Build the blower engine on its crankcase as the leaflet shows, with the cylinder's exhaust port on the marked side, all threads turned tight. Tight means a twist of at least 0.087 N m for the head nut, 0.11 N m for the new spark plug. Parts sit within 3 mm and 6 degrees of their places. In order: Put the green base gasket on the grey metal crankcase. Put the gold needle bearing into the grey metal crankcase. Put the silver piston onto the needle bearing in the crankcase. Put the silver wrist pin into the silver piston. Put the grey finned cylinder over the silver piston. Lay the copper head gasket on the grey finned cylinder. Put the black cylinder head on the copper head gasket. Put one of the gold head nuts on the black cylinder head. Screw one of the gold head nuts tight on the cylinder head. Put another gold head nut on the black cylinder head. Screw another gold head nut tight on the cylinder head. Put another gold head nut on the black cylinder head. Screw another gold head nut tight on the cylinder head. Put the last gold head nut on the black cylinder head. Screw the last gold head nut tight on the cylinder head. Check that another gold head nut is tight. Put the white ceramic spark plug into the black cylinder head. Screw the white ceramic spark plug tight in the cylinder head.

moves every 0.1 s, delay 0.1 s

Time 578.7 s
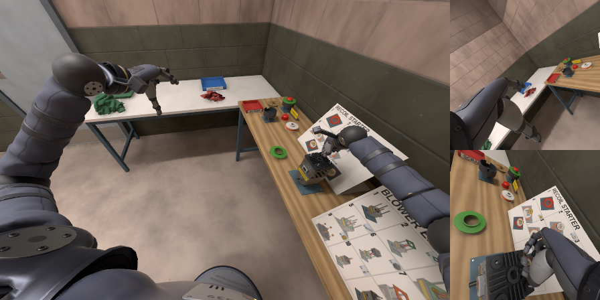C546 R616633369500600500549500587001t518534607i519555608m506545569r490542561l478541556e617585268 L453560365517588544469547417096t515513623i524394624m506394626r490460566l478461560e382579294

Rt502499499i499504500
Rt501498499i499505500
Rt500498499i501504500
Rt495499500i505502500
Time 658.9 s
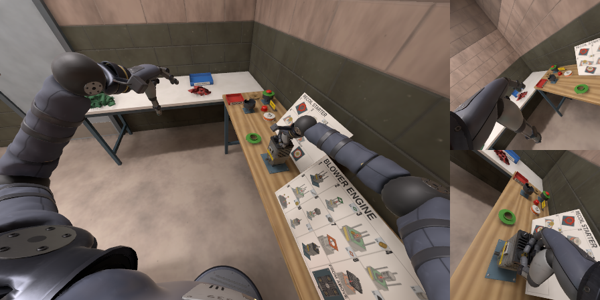C546 R570633385500600500504500600003t519533607i518557608m507545570r490541562l478541556e600577287 L453560365517588544469547417096t515513623i524394624m506394626r490460566l478461560e382579293

Rt495499500i504502500
Rt491501500i508498500
Rt490502500i508496500
Rt494503500i505496500
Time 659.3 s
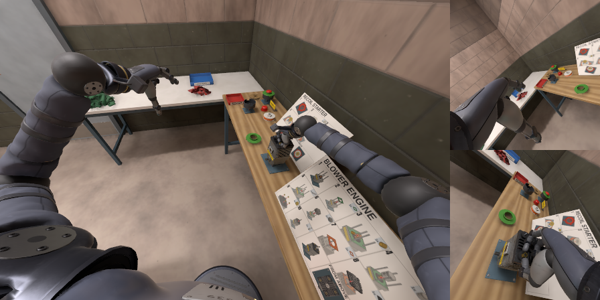C546 R570633385501600500504500600005t513532606i524559608m507545570r490541562l478541556e600577287 L453560365517588544469547417096t515513623i524394624m506394626r490460566l478461560e382579293

Rt500505499i500494498
Rt504507499i496493498
Rt505508498i495492497
Rt505505499i496495498
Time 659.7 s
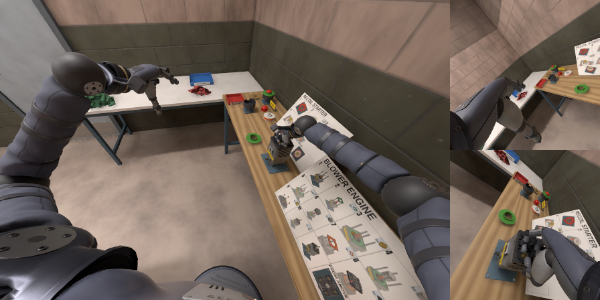C546 R570633385501600500504500600000t510537606i526554607m507545570r490541562l478541556e600577287 L453560365517588544469547417096t515513623i524394624m506394626r490460566l478461560e382579293

Rt505504498
Rt506504498
Rt506504497i497495496
Rt506505497i496495496
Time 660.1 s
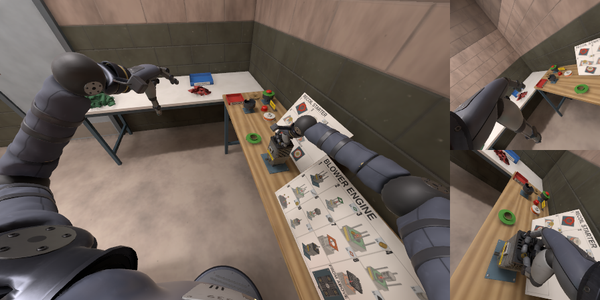C546 R570633385501600500504500600000t512536607i524554608m507545570r490541562l478541556e600577287 L453560365517588544469547417096t515513623i524394624m506394626r490460566l478461560e382579293

Rt506505497
Rt506505497i498495497
hold
Rt504506497
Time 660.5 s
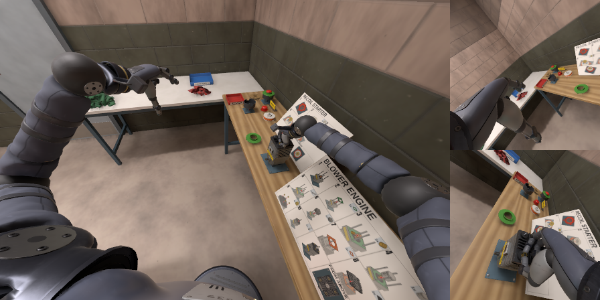C546 R570633385501600500504500600000t517535607i520555608m507545570r490541562l478541556e600577287 L453560365517588544469547417096t515513623i524394624m506394626r490460566l478461560e382579293

Rt502499500i499502500
Rt501498499i498505499
R499500500t500497499
Rt497499500i503503500
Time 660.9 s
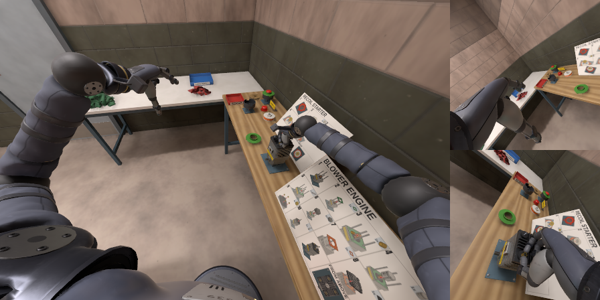C546 R570633385500600500504500600004t519533606i518558607m507545570r490541562l478541556e600577287 L453560365517588544469547417096t515513623i524394624m506394626r490460566l478461560e382579294

Rt493500500i507499500
Rt490502500i509497500
Rt492502500i506496500
Rt497503500i501495500
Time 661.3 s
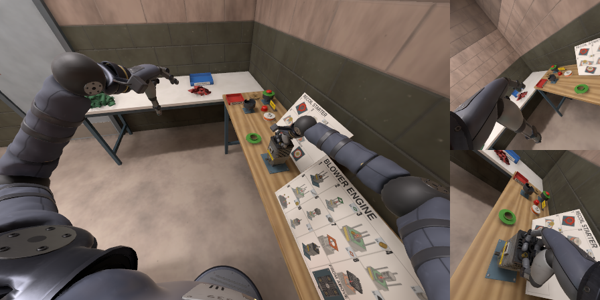C546 R570633385500600500504500600003t511533606i526558607m507545570r490541562l478541556e600577287 L453560365517588544469547417096t515513623i524394624m506394626r490460566l478461560e382579293

Rt502506499i497493498
Rt505508498i495492497
Rt505505499i496494498
Rt505504499
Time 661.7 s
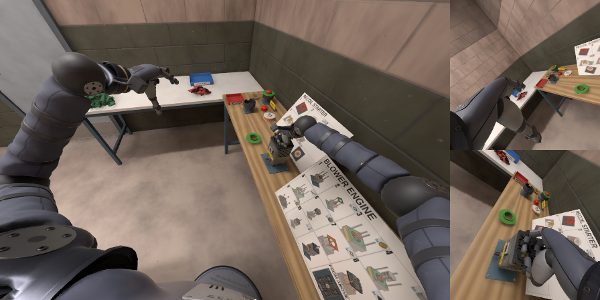C546 R570633385501600500504500600000t510537606i525554608m507545570r490541562l478541556e600577287 L453560365517588544469547417096t515513623i524394624m506394626r490460566l478461560e382579293

Rt505504498
Rt505504498i497495497
Rt506504498
Rt506504497i497495496
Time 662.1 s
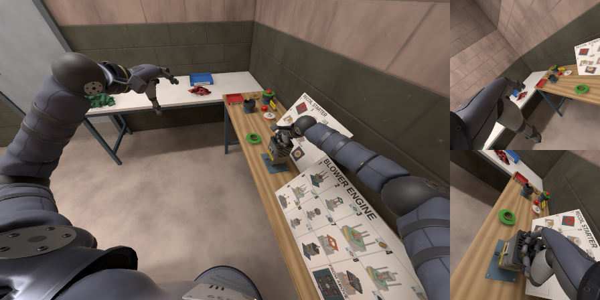C546 R570633385500600500504500600000t513536607i523554608m507545570r490541562l478541556e600577287 L453560365517588544469547417096t515513623i524394624m506394626r490460566l478461560e382579293

Rt506505497i498495497
Ri498495497
Rt504506497
Rt502499500i499501500
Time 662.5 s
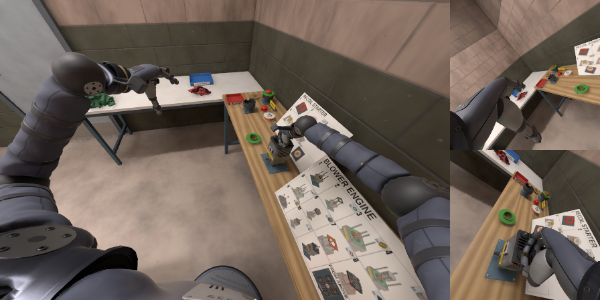C546 R570633385500600500504500600000t518535607i519555608m507545570r490541562l478541556e600577287 L453560365517588544469547417096t515513623i524394624m506394626r490460566l478461560e382579293

Rt502498499i500504499
Rt501497499i499505499
Rt498498499i501504499
Rt494500500i505501500
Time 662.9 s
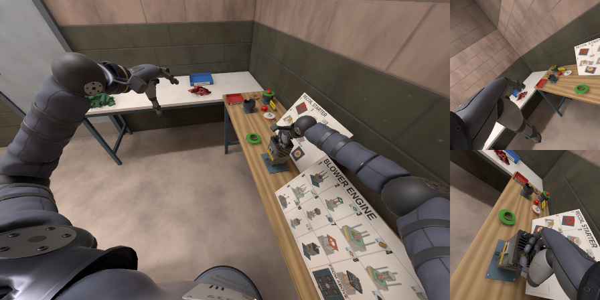C546 R570633385500600500504500600005t519532606i518559607m507545570r490541562l478541556e600577287 L453560365517588544469547417096t515513623i524394624m506394626r490460566l478461560e382579293

Rt490502500i508498500
Rt491502500i508496500
Rt495503500i504495500
Rt501505500i499494499
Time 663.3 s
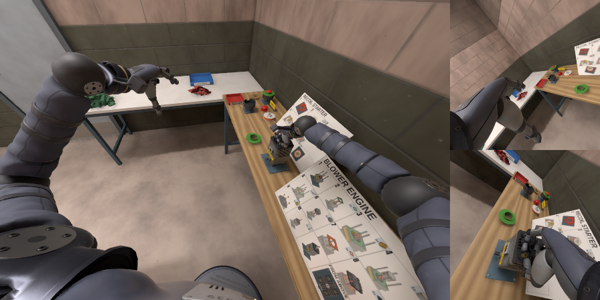C546 R570633385501600500504500600003t509534606i527557608m507545570r490541562l478541556e600577287 L453560365517588544469547417096t515513623i524394624m506394626r490460566l478461560e382579293

Rt505507499i496492498
Rt506506499i495493498
Ri496495498
Rt505504498
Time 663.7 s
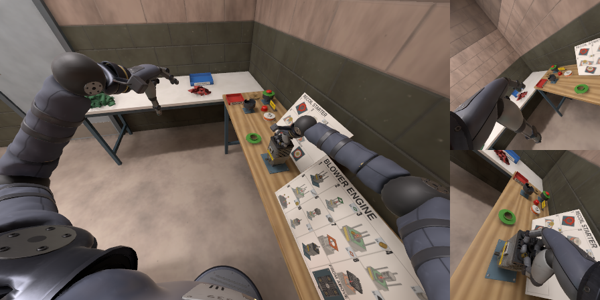C546 R570633385501600500504500600000t511537607i525553608m507545570r490541562l478541556e600577287 L453560365517588544469547417096t515513623i524394624m506394626r490460566l478461560e382579293

hold
Rt505504497i497496496
Rt506504497
Ri497496496
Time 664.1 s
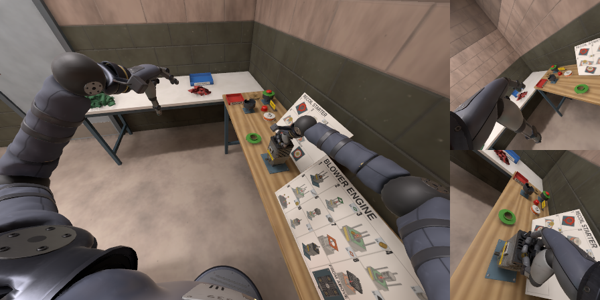C546 R570633385501600500504500600000t514536607i522554608m507545570r490541562l478541556e600577287 L453560365517588544469547417096t515513623i524394624m506394626r490460566l478461560e382579293

Rt505505497i498495497
hold
Rt502499500i499500500
Rt502499500i500503500
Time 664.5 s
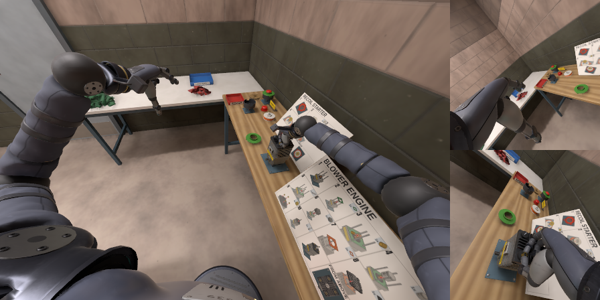C546 R570633385501600500504500600000t518535606i519555608m507545570r490541562l478541556e600577287 L453560365517588544469547417096t515513623i524394624m506394626r490460566l478461560e382579293

Rt502498500i500505500
Rt500498499
Rt496499500i503502500
Rt492500500i507499500
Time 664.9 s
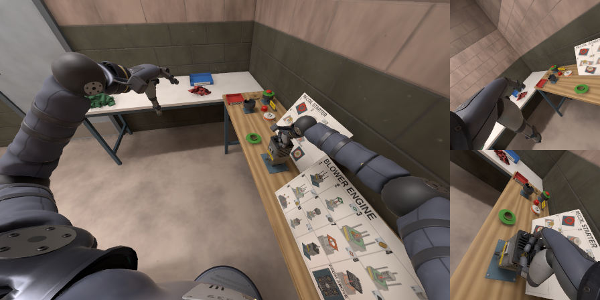C546 R570633385500600500504500600005t519532606i519560608m507545570r490541562l478541556e600577287 L453560365517588544469547417096t515513623i524394624m506394626r490460566l478461560e382579294

Rt490502500i508497499
Rt493503500i505496499
Rt498504500i501494499
Rt503506499i497493498
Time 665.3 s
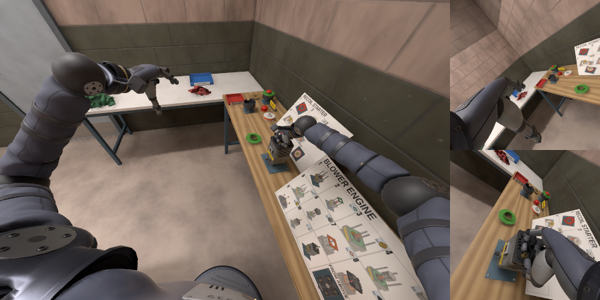C546 R570633385501600500504500600002t509534606i527557607m507545570r490541562l478541556e600577287 L453560365517588544469547417096t515513623i524394624m506394626r490460566l478461560e382579293

Rt506507498i496492498
Rt505505499
Rt505504499i496495498
Rt506504498
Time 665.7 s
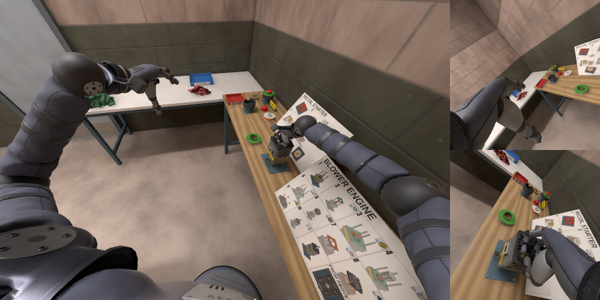C546 R570633385501600500504500600000t511537607i526553608m507545570r490541562l478541556e600577287 L453560365517588544469547417096t515513623i524394624m506394626r490460566l478461560e382579293

hold
Rt506504497i497495496
Rt506505497i497495496
Ri497495496
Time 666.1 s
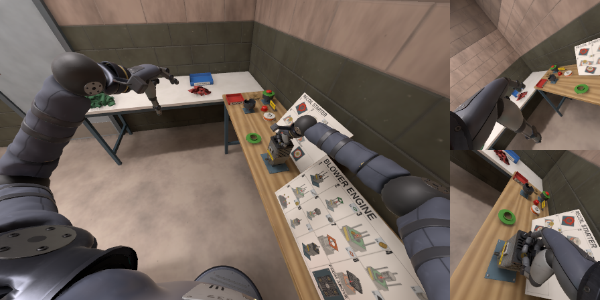C546 R570633385501600500504500600000t514535607i522555609m507545570r490541562l478541556e600577287 L453560365517588544469547417096t515513623i524394624m506394626r490460566l478461560e382579293

Rt505506497
hold
Rt502499499i499501499
Rt502498499i499504499
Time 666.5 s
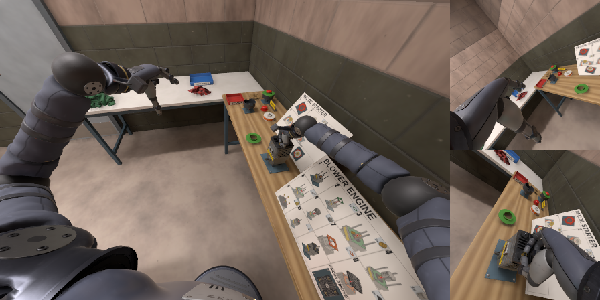C546 R570633385500600500504500600000t518535607i519555608m507545570r490541562l478541556e600577287 L453560365517588544469547417096t515513623i524394624m506394626r490460566l478461560e382579293

R499500500i499505500
Rt498499500i502503500
Rt493500500i506500500
Rt490501500i509497500
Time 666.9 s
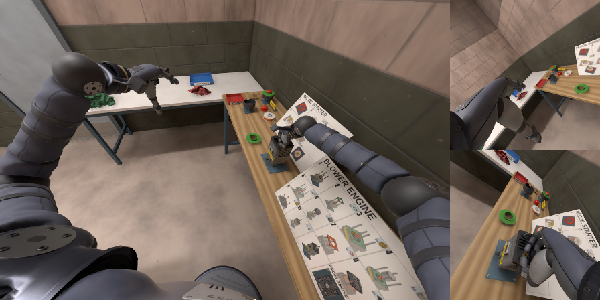C546 R569633385500600500504500600005t518533606i519560608m507545570r490541562l478541556e600577287 L453560365517588544469547417096t515513623i524394624m506394626r490460566l478461560e382579293

Rt491502500
Rt496503500i503495500
Rt502505499i498494498
Rt505507498i495492497
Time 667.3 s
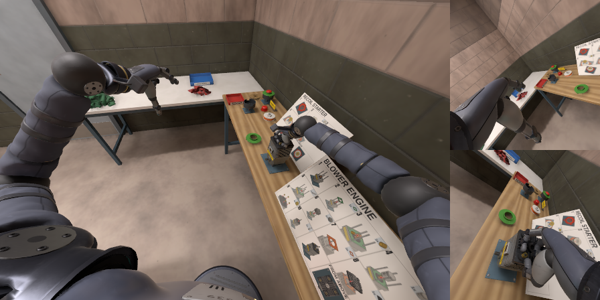C546 R570633385501600500504500600000t509535606i527556608m507545570r490541562l478541556e600577287 L453560365517588544469547417096t515513623i524394624m506394626r490460566l478461560e382579293

Rt506505499
hold
hold
Rt505504498i497495497
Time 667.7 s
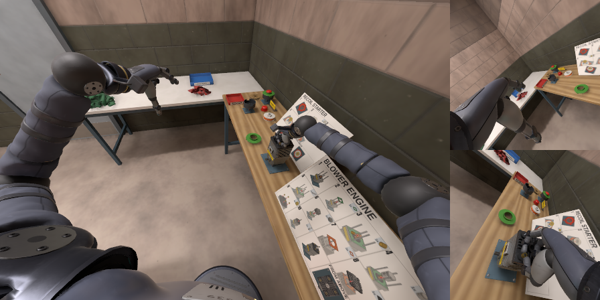C546 R570633385501600500504500600000t512537607i525554608m507545570r490541562l478541556e600577287 L453560365517588544469547417096t515513623i524394624m506394626r490460566l478461560e382579293

Rt505504497
Rt505504497i496495496
Rt506505497i497495497
hold
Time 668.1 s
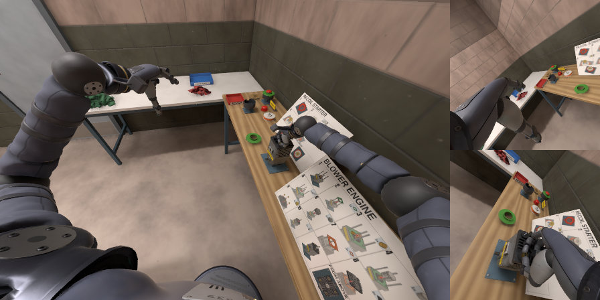C546 R570633385500600500504500600000t515535606i521555608m507545570r490541562l478541556e600577287 L453560365517588544469547417096t515513623i524394624m506394626r490460566l478461560e382579293

hold
Rt502499500i499501500
Rt502498500i499503500
Rt502497499i499505499
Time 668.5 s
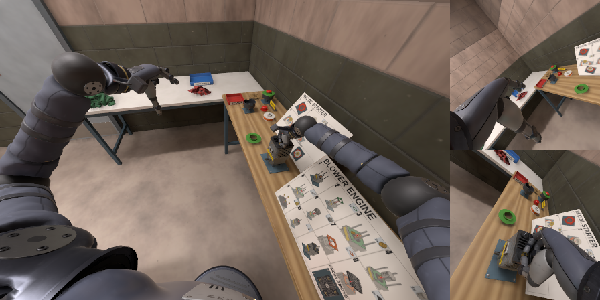C546 R570633385500600500504500600002t518534607i519556608m507545570r490541562l478541556e600577287 L453560365517588544469547417096t515513623i524394624m506394626r490460566l478461560e382579293

Rt500498499i501504499
Rt495500500i504502500
Rt491501500i508499500
Rt490502500i508497500
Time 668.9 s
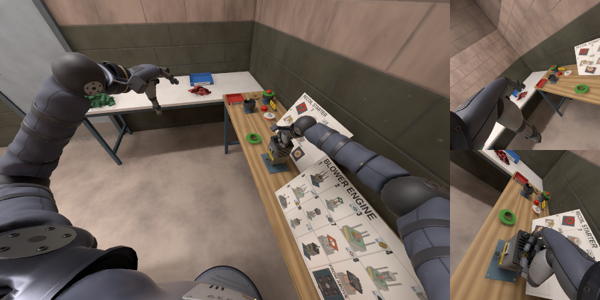C546 R570633385501600500504500600005t516532606i521560608m507545570r490541562l478541556e600577287 L453560365517588544469547417096t515513623i524394624m506394626r490460566l478461560e382579293

Rt494503500i505495500
Rt500505500i500494499
Rt504507499i496492498
Rt505507498i495492497
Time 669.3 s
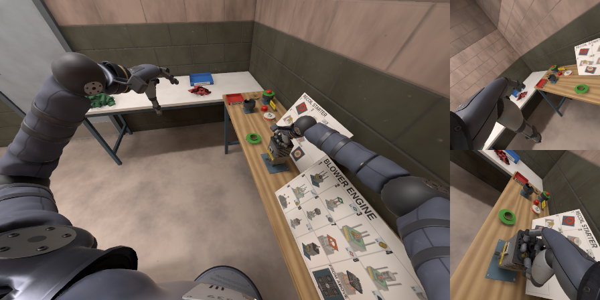C546 R570633385501600500504500600000t510536606i527554607m507545570r490541562l478541556e600577287 L453560365517588544469547417096t515513623i524394624m506394626r490460566l478461560e382579293

Rt505504499i496495498
Rt505504498
Rt506504498
Ri497495496
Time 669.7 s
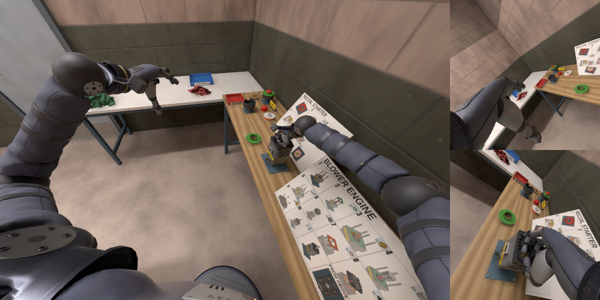C546 R570633385501600500504500600000t512536607i524554609m507545570r490541562l478541556e600577287 L453560365517588544469547417096t515513623i524394624m506394626r490460566l478461560e382579293

Rt506504497i497495496
Ri496495496
Rt505505497
Rt505506497i498495497
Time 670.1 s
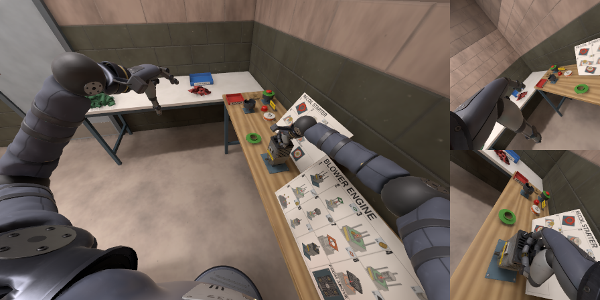C546 R570633385501600500504500600000t516535606i520555608m507545570r490541562l478541556e600577287 L453560365517588544469547417096t515513623i524394624m506394626r490460566l478461560e382579293

hold
Rt502499500i500502500
Rt501498500i499505500
Rt500497500
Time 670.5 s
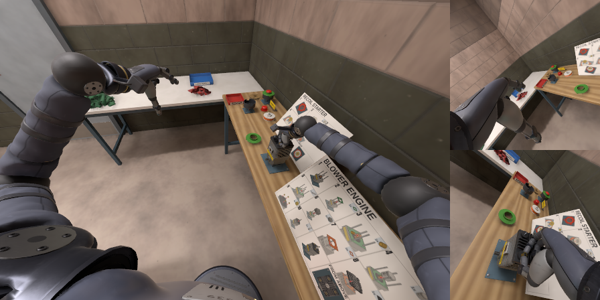C546 R570633385500600500504500600002t518534607i519556608m507545570r490541562l478541556e600577287 L453560365517588544469547417096t515513623i524394624m506394626r490460566l478461560e382579293

Rt497499499i503503499
Rt493500500i507500500
Rt490502500i509497500
Rt492502500i506496500
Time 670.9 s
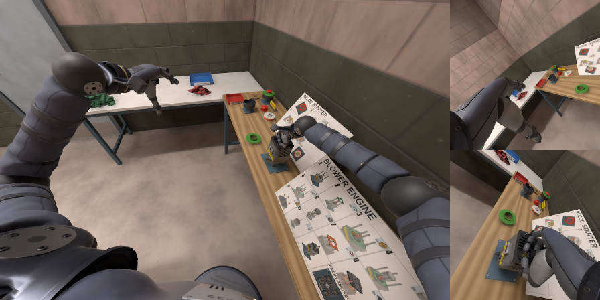C546 R570633385501600500504500600005t514533606i523560608m507545570r490541562l478541556e600577287 L453560365517588544469547417096t515513623i524394624m506394626r490460566l478461560e382579293

Rt497504500i501495499
Rt503506499i497493498
Rt506508498i496492497
Rt506505499
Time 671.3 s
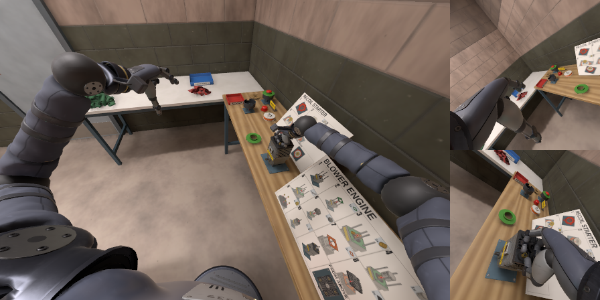C546 R570633385501600500504500600000t510537606i526554607m507545570r490541562l478541556e600577287 L453560365517588544469547417096t515513623i524394624m506394626r490460566l478461560e382579293

Ri496495498
Ri496495497
Rt506504498i496495497
Rt506504497i497495496
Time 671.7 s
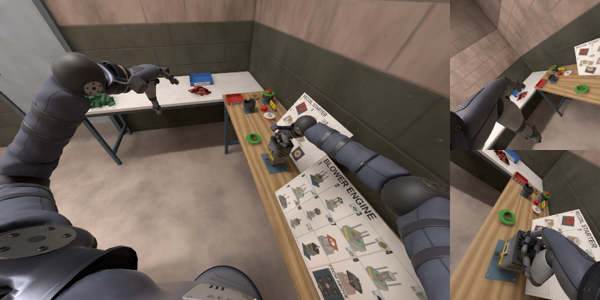C546 R570633385500600500504500600000t512536607i524554609m507545570r490541562l478541556e600577287 L453560365517588544469547417096t515513623i524394624m506394626r490460566l478461560e382579293

Ri496495496
Rt506505496
hold
Rt504506497i500494497
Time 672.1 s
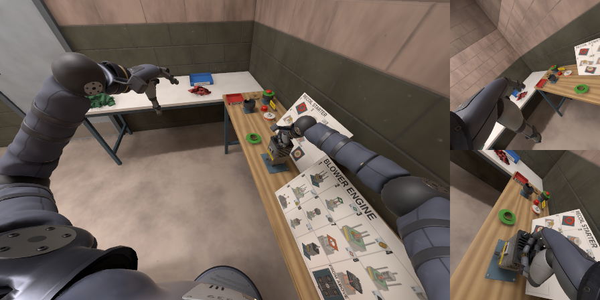C546 R570633385500600500504500600000t517535607i520555608m507545570r490541562l478541556e600577287 L453560365517588544469547417096t515513623i524394624m506394626r490460566l478461560e382579293

Rt501499500i499501500
Rt502498500i499504500
Rt501498499i499505499
Rt498499499i501503499
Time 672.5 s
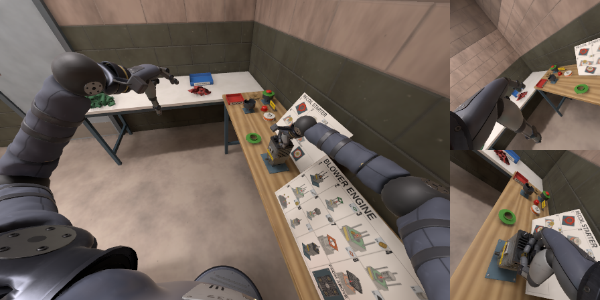C546 R570633385500600500504500600003t519533607i518558608m507545570r490541562l478541556e600577287 L453560365517588544469547417096t515513623i524394624m506394626r490460566l478461560e382579294

Rt494500500i505501500
Rt491501500i508498500
Rt491502500i508497500
Rt495503500i504495500
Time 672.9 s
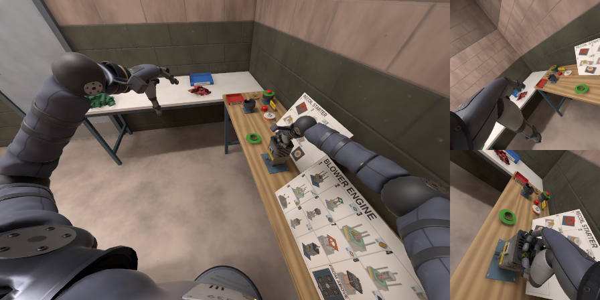C546 R570633385501600500504500600004t512533606i525559608m507545570r490541562l478541556e600577287 L453560365517588544469547417096t515513623i524394624m506394626r490460566l478461560e382579293

Rt500505500i499494499
R500500500t505507499i496492498
Rt506506499i495493498
hold
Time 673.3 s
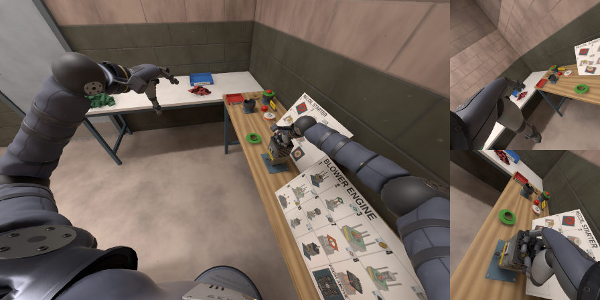C546 R570633385501600500504500600000t510537606i526553608m507545570r490541562l478541556e600577287 L453560365517588544469547417096t515513623i524394624m506394626r490460566l478461560e382579293

Rt505504498i496495497
Rt505504497i497495496
Rt505504497
Rt506505497i498495496
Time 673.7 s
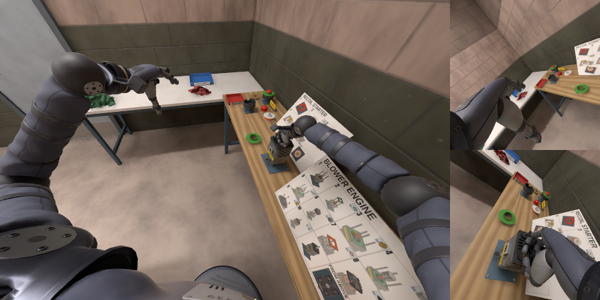C546 R570633385501600500504500600000t513536607i523555609m507545570r490541562l478541556e600577287 L453560365517588544469547417096t515513623i524394624m506394626r490460566l478461560e382579293

Rt506505497i498495497
Ri498495497
Rt504506497
Rt502500500i498500500
